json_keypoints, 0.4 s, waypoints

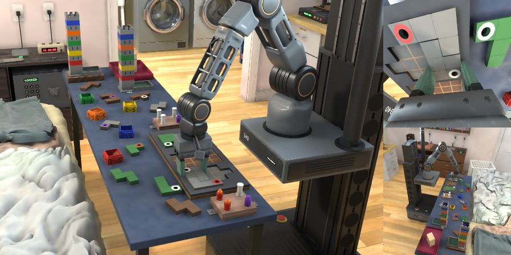R 428 103 31, 0 0 -100, 100 0 0, 55. Base. Camera 856 1206 707, -33 -85 -42, -94 34 3
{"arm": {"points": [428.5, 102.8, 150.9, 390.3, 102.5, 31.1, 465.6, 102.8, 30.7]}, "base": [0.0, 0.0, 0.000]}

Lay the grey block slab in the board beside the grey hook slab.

{"arm": {"points": [428.1, 102.4, 149.8, 382.8, 102.6, 29.9, 473.0, 102.7, 29.7]}, "base": [0.1, 0.0, 0.000]}
